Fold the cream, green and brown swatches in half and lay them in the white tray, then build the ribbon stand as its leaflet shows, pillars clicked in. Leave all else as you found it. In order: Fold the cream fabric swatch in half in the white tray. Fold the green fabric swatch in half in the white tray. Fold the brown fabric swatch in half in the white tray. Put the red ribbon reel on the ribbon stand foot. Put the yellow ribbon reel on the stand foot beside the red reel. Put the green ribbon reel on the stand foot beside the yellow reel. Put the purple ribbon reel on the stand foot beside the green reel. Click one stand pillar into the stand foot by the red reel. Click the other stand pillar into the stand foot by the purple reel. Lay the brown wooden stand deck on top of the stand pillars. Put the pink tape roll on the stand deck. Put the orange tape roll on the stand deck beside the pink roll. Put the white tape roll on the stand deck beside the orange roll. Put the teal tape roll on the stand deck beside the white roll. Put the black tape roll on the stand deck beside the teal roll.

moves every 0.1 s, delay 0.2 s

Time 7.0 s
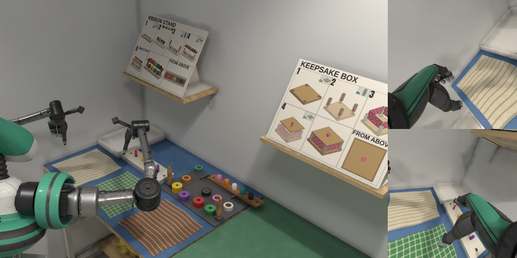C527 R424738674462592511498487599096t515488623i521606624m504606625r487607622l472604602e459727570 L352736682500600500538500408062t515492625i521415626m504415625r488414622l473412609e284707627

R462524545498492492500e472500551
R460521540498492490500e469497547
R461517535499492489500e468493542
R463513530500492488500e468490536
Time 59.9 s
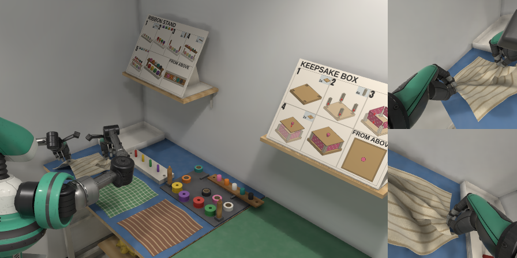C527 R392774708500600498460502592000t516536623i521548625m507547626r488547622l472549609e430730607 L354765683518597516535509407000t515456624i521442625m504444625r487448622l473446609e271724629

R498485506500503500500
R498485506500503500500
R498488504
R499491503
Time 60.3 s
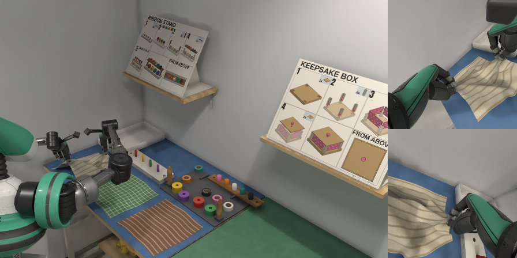C527 R391768711500600499464501593000t516536623i521548625m507547626r488547622l472549609e428727609 L354765683518597516535509407000t515456624i521442625m504444625r487448622l473446609e271724629

R499495501500501500500
hold
R500500500
hold
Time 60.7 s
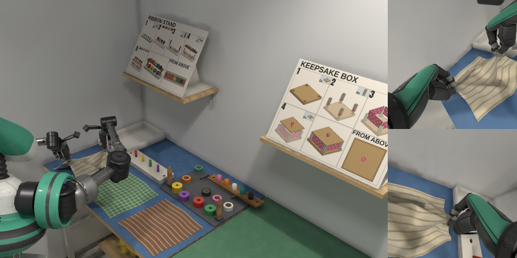C527 R391766711500600499465501594000t516536623i521548625m507547626r488547622l472549609e427726610 L354765683518597516535509407000t515456624i521442625m504444625r487448622l473446609e271724628

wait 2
R500495500502500501500 L500495499501500501500
R500490501503500501500 L500490499501499501500
R500483502505500501500 L500484499502499502500
R499479502506500501500 L500480499502499503500
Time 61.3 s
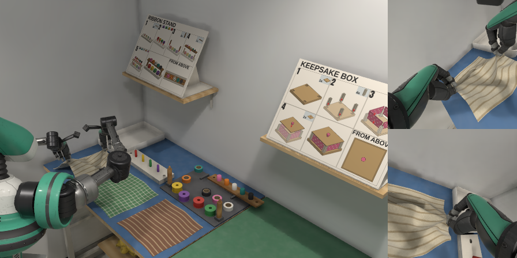C527 R391764712499600501465499594000t516536623i521548625m507547626r488547622l472549609e428726609 L354764683517597517536510407000t515456624i521442625m504444625r487448622l473446609e272724629

R499477503507500501500e507492496 L499478498502499503500e505486500
R499477503507500501500 L500477498501498503500e505485500
R499476503507500501500 L500477499501498503500e506486500
R499477503507500501500 L500477499501499503500e506488500
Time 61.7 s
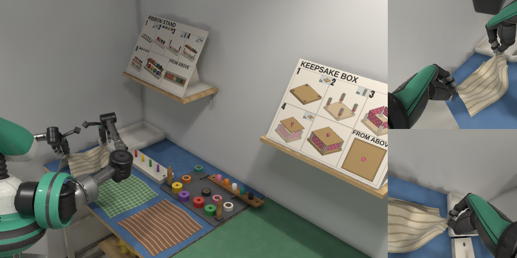C527 R390755714498599510465490593000t516536623i521548625m507547626r488547622l472549609e430723608 L353755682513597520537514408000t515456624i521442625m504444625r487448622l473446609e274719629

R499477503507500501500 L499478499502499503500e504487499
R499478502506500501500 L499478498502498503500e505488499
R499481502506500501500 L500482498
R499487501504500501500 L501487499501499502500
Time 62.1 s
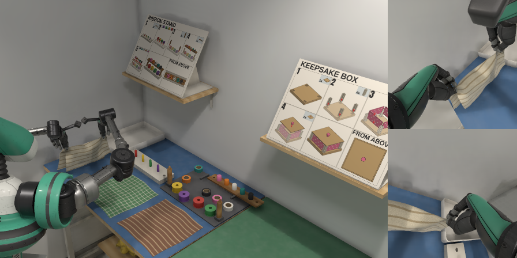C527 R390746715497598519466481592000t516536623i521547625m507547626r488547622l472549609e432721607 L353746682508597522538518409000t515456624i521442625m504444625r487448622l473446609e276714628

R500493501 L500493500
hold
R500499500
hold
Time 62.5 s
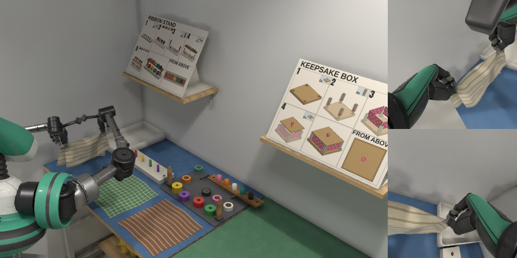C527 R390743716496597523466477591000t516536623i521547625m507547626r488547622l472549609e432721606 L353743682506597523539519410000t515456624i521442625m504444625r487448622l473446609e277712628

hold
hold
L500499500
hold
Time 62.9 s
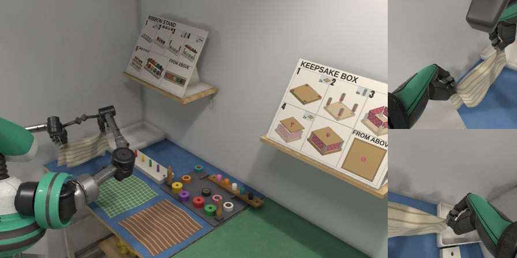C527 R390743716496597523466477591000t516536623i521547625m507547626r488547622l472549609e432721607 L353743682506597523539519410000t515456624i521442625m504444625r487448622l473446609e277712628

hold
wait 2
R500499500503501499500 L500499500501500500500
R500498501505502499500 L501499501503499501500
R500498501507503498500 L501498502504498502500
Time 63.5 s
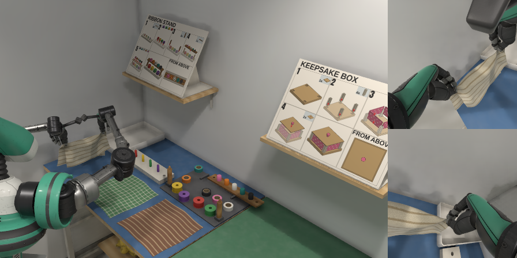C527 R390743716497597524466476591000t516536623i521547625m507547626r488547622l472549609e433721606 L353743682506597523539519410000t515456624i521442625m504444625r487448622l473446609e277712628

R500497502509504497500 L502497503505498503500
R500497502510504496500 L502496504506498504500
R500497502511504497500 L503497503506498504500
R500498502511504497500 L502497503506497503500
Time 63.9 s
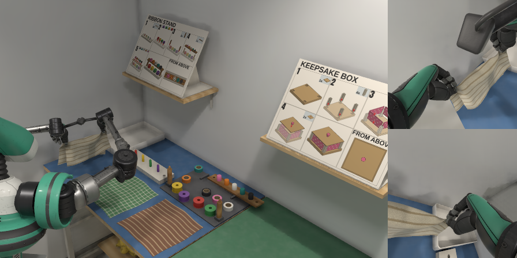C527 R390742717502594535469467589000t516536623i521547625m507547626r488547622l472549609e435721604 L353742684502595530540527412000t515456624i521442625m504444625r487448622l473446609e279711628

R500498502510504497500 L502497503506497503500
R499498502508503497500 L501497503505498502500
R499498502506502498500e502499498 L501498502503499502500
hold
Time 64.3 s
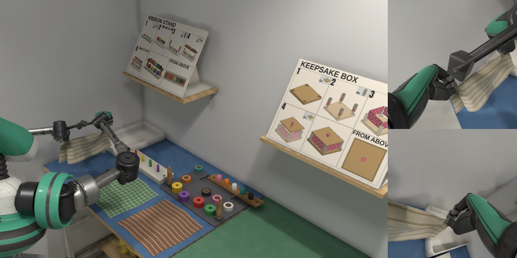C527 R391741719508588548472456585000t516536623i521547625m507547626r488547622l472549609e437723603 L354741685497593537542535416000t515456624i521442625m504444625r487448622l473446609e283710628

hold
hold
hold
hold
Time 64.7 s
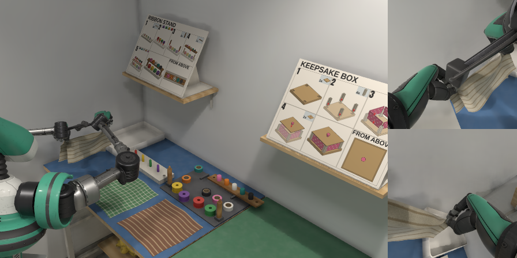C527 R391740719509586550473454584000t516536623i521547625m507547626r488547622l472549609e437723603 L354740686496592538542537417000t515456624i521442625m504444625r487448622l473446609e283710628

hold
hold
hold
hold
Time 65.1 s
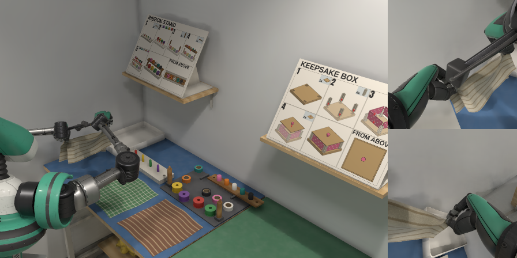C527 R391740719509586550473454584000t516536623i521547625m507547626r488547622l472549609e437723602 L354741686496592538542537417000t515456624i521442625m504444625r487448622l473446609e283710628

hold
hold
R503499504 L503499505
R507499510 L506499510
R511500517501501500500 L510500517
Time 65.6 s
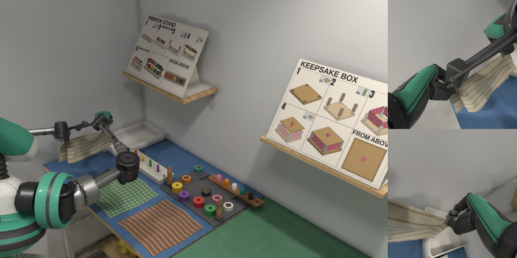C527 R391740720509586550473454585000t516536623i521547625m507547626r488547622l472549609e437723603 L354740686496592538542537417000t515456624i521442625m504444625r487448622l473446609e284710628

R513500522 L513500521
R514500524 L515500524
R514499524 L515499523501500500500e524499496
R512499519 L512499519e519498495
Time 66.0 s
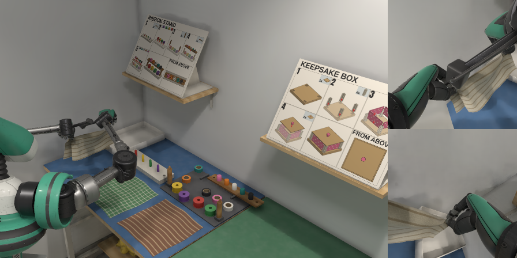C527 R396740728509586550473454585000t516536623i521547625m507547626r488547622l472549609e433722606 L359741694496592538542536417000t515456624i521442625m504444625r487448622l473446609e291711627

R509499514 L509498514
R505498507 L504499507
hold
hold
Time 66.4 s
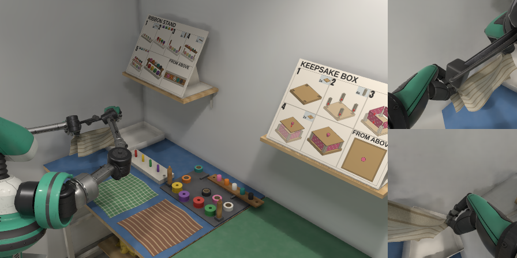C527 R400740734509586550473454584000t516536623i521547625m507547626r488547622l472549609e428722609 L363741701495592538542537417000t515456624i521442625m504444625r487448622l473446609e298711626

L500499500
hold
hold
hold
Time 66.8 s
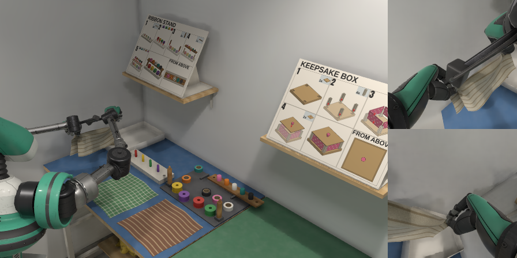C527 R400740734509586550473454584000t516536623i521547625m507547626r488547622l472549609e428722609 L363741701496592539542537417000t515456624i521442625m504444625r487448622l473446609e298711626

hold
hold
B503498500
B508496500
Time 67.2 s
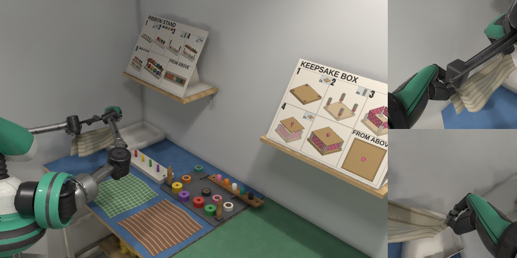C527 R400740734509586550473454584000t516536623i521547625m507547626r488547622l472549609e428722609 L363741701496592539542537417000t515456624i521442625m504444625r487448622l473446609e298711626

B514493500
B518491500
B522488500
B525486500
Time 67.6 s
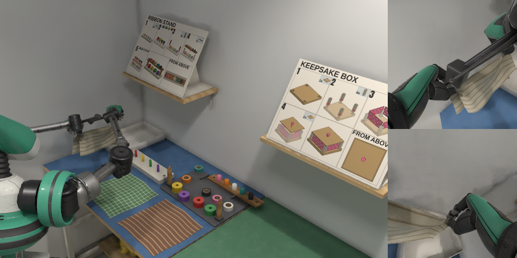C527 R403740739509586550473454584000t516536623i521547625m507547626r488547622l472549609e431722614 L366741705496592539542537417000t515456624i521442625m504444625r487448622l473446609e301711630

B529484500
B532483500
L500500501 B534482499
B535482499
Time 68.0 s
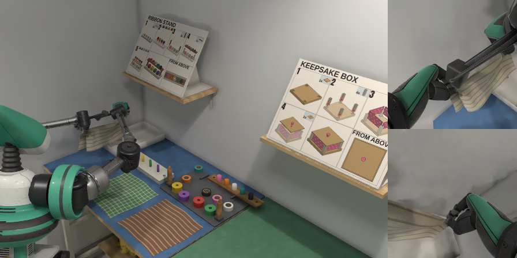C527 R410740749509586550473453584000t516536623i521547625m507547626r488547622l472549609e438722625 L373740716496592539542537417000t515456624i521442625m504444625r487448622l473446609e308711641

B535482500
B535482500
B534482500
B532483500
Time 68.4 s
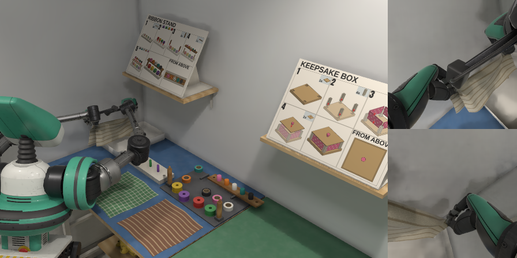C527 R418740763509586550473454584000t516536623i521547625m507547626r488547622l472549609e446722638 L382741730496592539542537417000t515456624i521442625m504444625r487448622l473446609e316711655

B529484500
B526486500
B523488500
B518490500
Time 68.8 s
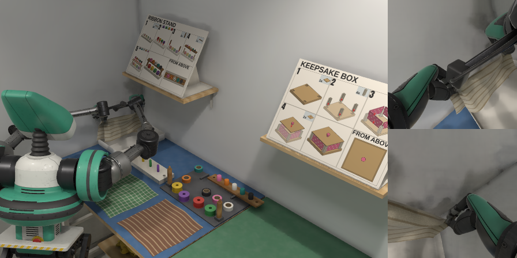C527 R426741775509586550473454584000t516536623i521547625m507547626r488547622l472549609e454722650 L389741741496592539542537417000t515456624i521442625m504444625r487448622l473446609e324711666

B514492500
B509495500
hold
hold
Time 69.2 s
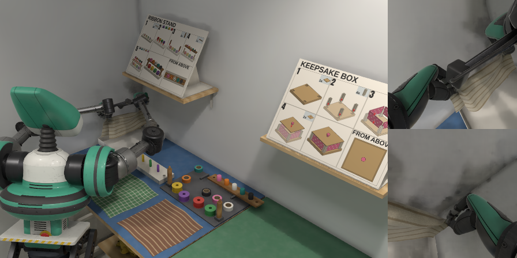C527 R430741781509586550473454584000t516536623i521547625m507547626r488547622l472549609e458722656 L393741747496592539542537417000t515456624i521442625m504444625r487448622l473446609e327711672

hold
hold
hold
hold
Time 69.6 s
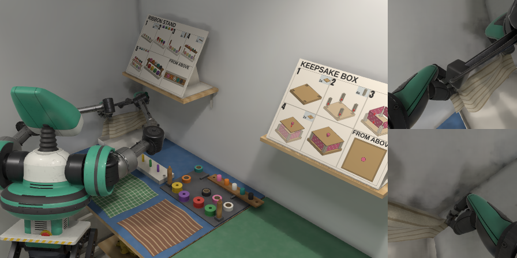C527 R430740780509586550473453584000t516536623i521547625m507547626r488547622l472549609e458722656 L393740747496592539542537417000t515456624i521442625m504444625r487448622l473446609e327711672

hold
hold
hold
hold
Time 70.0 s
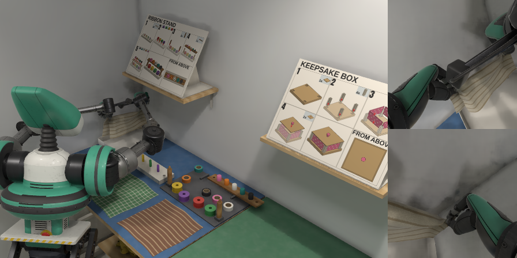C527 R430740781509586550473454584000t516536623i521547625m507547626r488547622l472549609e458722656 L393741747496592539542537417000t515456624i521442625m504444625r487448622l473446609e327711672

hold
R499501502 L499501502
R499503505 L499502505
R498505509 L498505509
R497507512 L498507512
R497508513 L497508513
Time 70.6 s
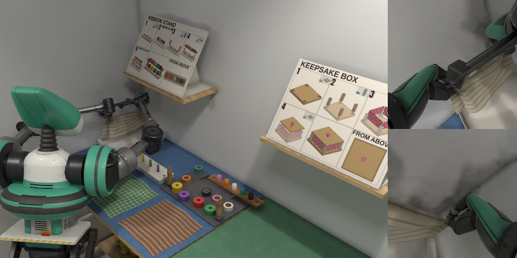C527 R429742783509586550473454584000t516536623i521547625m507547626r488547622l472549609e455722657 L393742749496592539542537417000t515456624i521442625m504444625r487448622l473446609e328711672

R497509513 L497508513
R498510509 L497510509
R498512505 L499512505
R499514502 L500514502
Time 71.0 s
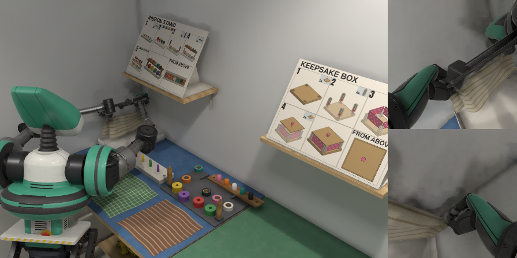C527 R428745787509586550473454585000t516536623i521547625m507547626r488547622l472549609e449723661 L392745754496592538542537417000t515456624i521442625m504444625r487448622l473446609e329714672

R500515500 L500515500
R501516499 L500515499
R502514498 L501514498
R504513496500500499500 L503513496499500499500
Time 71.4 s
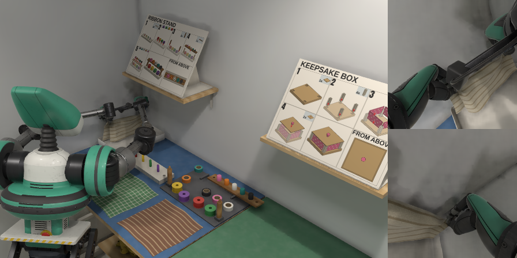C527 R428752788509586550473454584000t516536623i521547625m507547626r488547622l472549609e448726661 L392751755496592539542537417000t515456624i521442625m504444625r487448622l473446609e329717672

R506512493499501498500 L506512493
R507510491498501498500 L508510491499500499500
R508510491 L508511491498501500500e504501499
R507510491498500498500 L508511491498501499500
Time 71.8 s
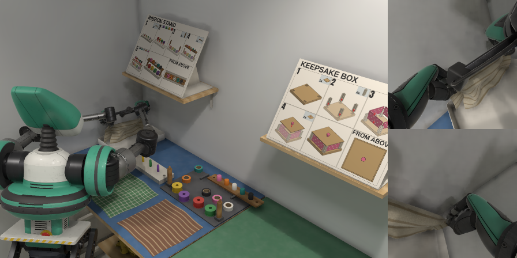C527 R430757786512586549473455585000t516536623i521547625m507547626r488547622l472549609e451728659 L394757753497593538542536417000t515456624i521442625m504444625r487448622l473446609e330719672

R507511491 L508510491498500499500
R507510491498500498500 L508510491498500499500
R509510491498501498500e509499494 L508510491498501499500
R508509491498501498500 L508510491498501499500
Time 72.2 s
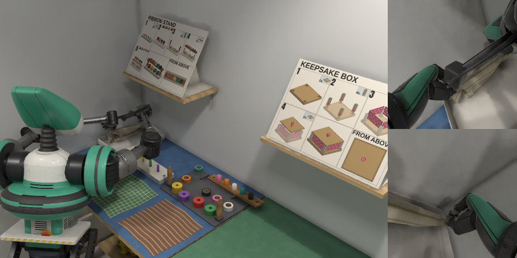C527 R433761782514587547472458586000t516536623i521547625m507547626r488547622l472549609e456730656 L397761749498594535542533415000t515456624i521442625m504444625r487448622l473446609e332721672

R507509491498501498500 L508510491498500499500
R507511491498500498500 L508510491498500499500
R508511491498500498500 L508510491498501499500
R508510491498501498500 L508509491498501499500
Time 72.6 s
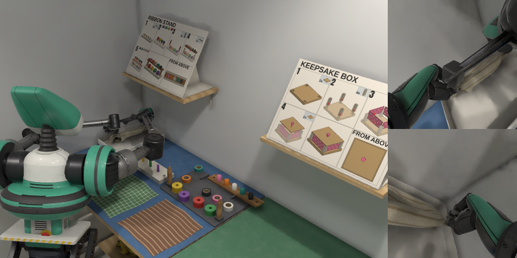C527 R437765779517588545472461588000t516536623i521547625m507547626r488547622l472549609e459730654 L400766745500595532542530414000t515456624i521442625m504444625r487448622l473446609e334722671

R508509490498501498500 L508509491498500499500
R508507490498500498500 L509508490498500499500
R510508490498500498500 L509508490
R509508490498501498500 L509508489499501499500
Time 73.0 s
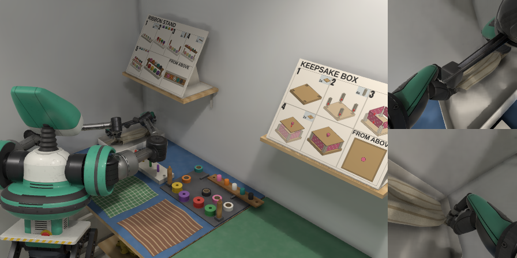C527 R440770775520589542472464589000t516536623i521547625m507547626r488547622l472549609e462731651 L404770742501595530542527413000t515456624i521442625m504444625r487448622l473446609e335724670

R509508490498501498500 L508508490498500499500
R507505492498501498500 L507506492498500499500
R505503494 L506504494
R503502497
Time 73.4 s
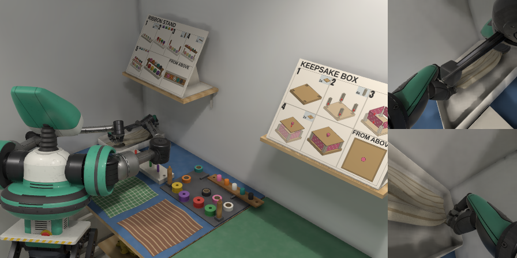C527 R444773771523589540472467590000t516536623i521547625m507547626r488547622l472549609e466732649 L407773738502596528542524412000t515456624i521442625m504444625r487448622l473446609e337726669

hold
hold
hold
hold
hold
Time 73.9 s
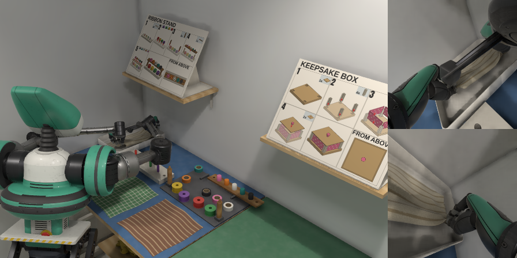C527 R445773770523589539472468590000t516536623i521548625m507547626r488547622l472549609e466732648 L408773737502596528541524412000t515456624i521442625m504444625r487448622l473446609e338726669

R500498500
hold
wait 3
R502499497 L502500497
R504499495 L505500494
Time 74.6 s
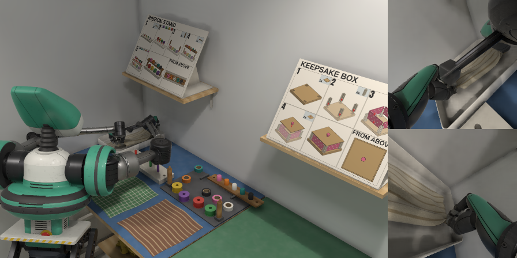C527 R445773770523589539472468590000t516536623i521548625m507547626r488547622l472549609e466732648 L408773737502596528541524412000t515456624i521442625m504444625r487448622l473446609e338726669

R506499493 L507500493
R506500493 L506499494
R504500496 L503499496
hold
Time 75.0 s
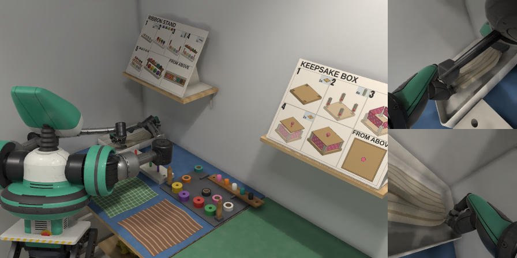C527 R447773768523589539472468590000t516536623i521548625m507547626r488547622l472549609e469732646 L410773735502596528541524412000t515456624i521442625m504444625r487448622l473446609e339727668

hold
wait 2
Rt502526488i498485493m498492495r500502500l500502500 Lt504472485i499514494m500508496r500499500l500499500
Rt501512496i500499498m498502498r499508500l499508501 Lt502489494i500505498m500500498r500493500l499494500
Rt499496500i500513501m499515499r499520502l500517501 Lt501510500i500495501m500492500r500487500l498488500
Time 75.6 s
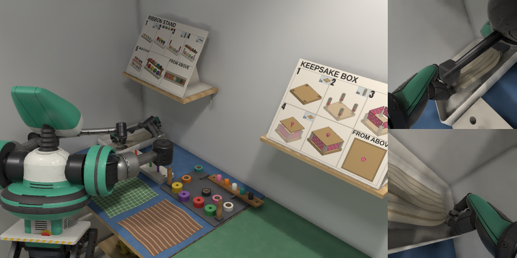C527 R447773768523589539472468590000t516536623i521548625m507547626r488547622l472549609e469732646 L410773734502596528541524412000t515456624i521442625m504444625r487448622l473446609e340727668

Rt499490501i500519500m499518501r500515500l501515500 Lt501517500i501491501m500489500r500490500l499488500
Rt499486502i499518500m499514500r501508499l501512499 Lt500520501i500489501m500490501r500491500
Rt499491502i500510500m499509501r501505499l501507499 Lt500512501i500494501m500495501r500495500l501495500
Rt500497501i500503500m500504500l500504500 Lt500504500i500498500m500499500l501497500
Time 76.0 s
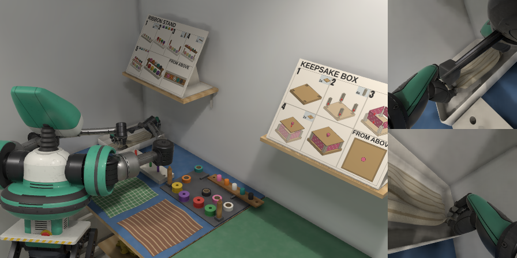C527 R447773768523589539472468590015t515532623i521562625m505562625r487564622l472565610e469732646 L410773734502596528541524412016t515467624i521436625m504435625r487436622l471434609e339727668

hold
Ri500499500 Lt500499500
hold
hold
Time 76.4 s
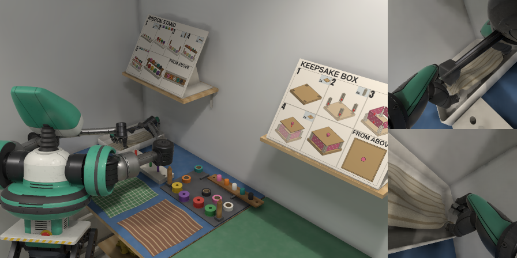C527 R447773768523589539472468590026t515526625i521567625m504568625r488568622l472570609e469732646 L410773734502596528541524412026t515474624i521432625m504433625r487432622l472430609e339727668

R500494499 L501495499
R500489498 L501489499
R500481497 L501481498
R499477497 L500477497499501500500
R498477496497500501500 L497477495498503500500e491486505
R497480496495500503500e500487502 L493478493497505500500
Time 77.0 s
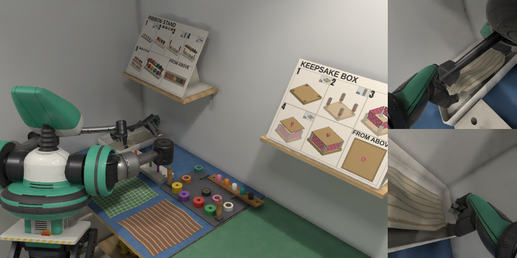C527 R447768767523589539472468590026t515526625i521567625m504568625r488568622l472570609e470730645 L411768734503596528541524412026t515474624i521432625m504433625r487432622l472430609e339724669

R496482496493500504500 L490480490495506501500
R496483496492500505500 L489480489494507501500
R495484495491500505500 L489481488494507501500
R495484495492500505500 L489481489494507501500
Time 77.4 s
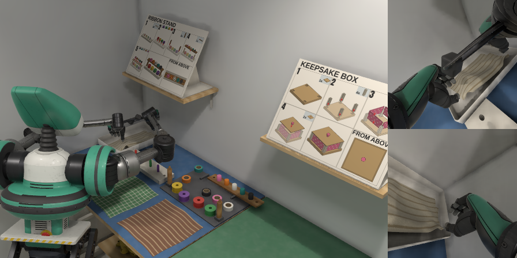C527 R446760765519593532473473593026t515526625i521567625m504568625r488568622l472570609e469725647 L408760730504597522535520408026t515474624i521432625m504433625r487432622l472430609e332719672

R496486496493500504500 L491484491495506501500e483489503
R497490497495500503500 L493488493496505501500e488488502
R498495498 L496493496
hold
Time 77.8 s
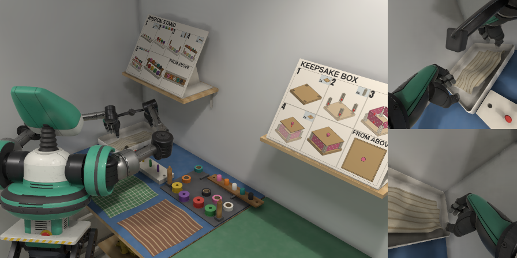C527 R444755763513597522475482595026t515526625i521567625m504568625r488568622l472570609e467723648 L404753726504599515526513404026t515474624i521432625m504433625r487432622l472430609e325715673

hold
hold
hold
R501501499498499499500t500495500i500505500m500505500r500505500l500505500
R501502498497498499500t500489500i500511500m500511500r500511500l500511500
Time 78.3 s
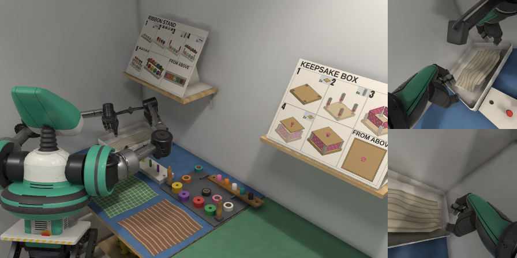C527 R443754763512597521475483595026t515526625i521567625m504568625r488568622l472570609e467722649 L403752726504599513525512404026t515474624i521432625m504433625r487432622l472430609e325714673

R501504497495498498500t500484500i500516500m500515500r500512500l500516500
R500505495494497497500t500482500i500517500m500516500r500514500l500517499
R500506495494497497500t500483500i500517500m500517500r500516500l500515497
R501506495494497497500r500514500
